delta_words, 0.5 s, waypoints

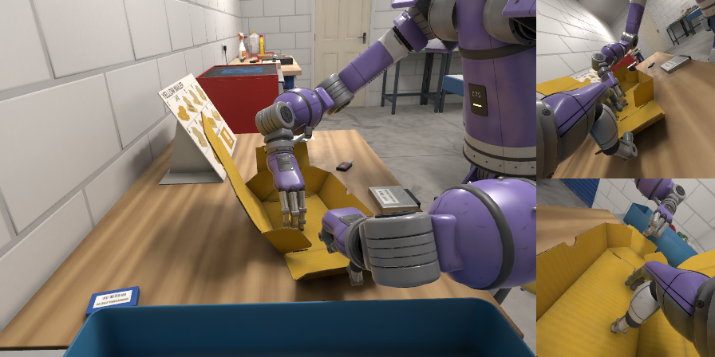R 39 393 703, -2 100 0, 19 1 -98, 76, tips 15 5 126, 21 97 125, 4 94 125, -13 99 122. L 110 355 484, -8 92 39, 18 40 -90, 28, tips 16 -18 106, 16 -77 107, 6 -44 75, -10 -40 67. Base. Camera 1210, -2 39 92, 100 4 0

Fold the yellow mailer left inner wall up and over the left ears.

R right 1 down 19 away 7 tipright 1 open 9t501493499i500500500m500504501r500500500 L right 4 down 24 near 27 tipnear 6 tipright 2 open 1t500501500i500500500m500500500r500500500 B500500500
